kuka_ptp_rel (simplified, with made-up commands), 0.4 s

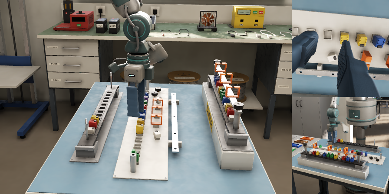R joints -8 68 83 0 29 9, 636 84 94, 0 0 -100, 3 100 0, 36. Torso joints 478. Base. Camera 875 -800 504, -22 90 -38, 97 24 1

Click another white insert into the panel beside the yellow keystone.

PTP_REL {A1 -0.14, A2 8.19, A3 -14.98, A4 -0.36, A5 6.78, A6 -25.35}
